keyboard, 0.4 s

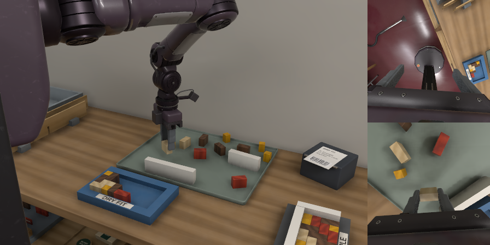R -46 545 1056, 0 100 0, 46 0 -89, 39. L -574 213 798, 0 100 0, 85 0 52, 110. Base. Camera 1470, 0 41 91, 100 -1 0

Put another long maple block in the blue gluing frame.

R> a45 r28 s74 q19 x5
